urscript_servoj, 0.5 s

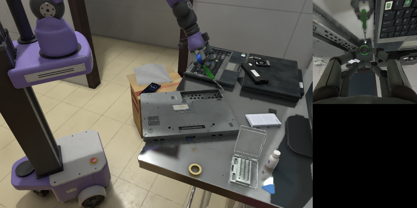R joints 2 47 -20 103 -50 9 1, 610 -257 813, 31 -45 -84, 83 56 0, 15, tips 18 -15 146, 18 15 146, -18 5 146, -18 -6 146. Torso joints 505. Camera 86 -946 1311, 30 71 -64, 92 -39 -1
servoj([0.0409, 0.8284, -0.3469, 1.7999, -0.8765, 0.1629, 0.0207])
rq_move(226)
set_thumb([0.018, -0.015, 0.146])
set_index([0.018, 0.015, 0.146])
set_middle([-0.018, 0.005, 0.146])
set_ring([-0.018, -0.006, 0.146])
set_torso([0.505])

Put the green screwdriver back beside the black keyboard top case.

servoj([-0.1471, 0.9608, -0.6135, 1.9209, -0.8742, -0.1667, 0.0462])
rq_move(253)
set_thumb([0.018, -0.012, 0.146])
set_index([0.020, 0.011, 0.144])
set_middle([-0.018, 0.001, 0.144])
set_ring([-0.018, -0.003, 0.144])
